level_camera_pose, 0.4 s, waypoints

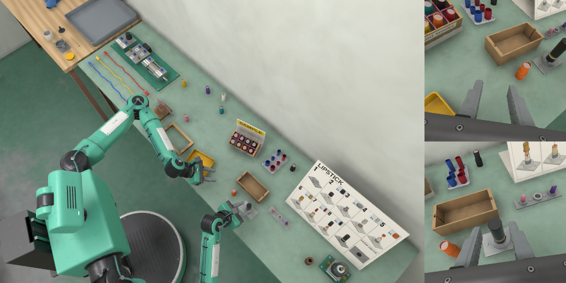R 54 1385 359, 67 59 46, 56 1 -83, 40. L -86 1388 517, 77 63 4, 6 0 -100, 36. Base. Camera 1490, -6 89 45, 100 7 0
R514846340567559546556501417040 L479847379577563504506500400036 B500500500

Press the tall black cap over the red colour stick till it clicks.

R507832336567559546556501417071
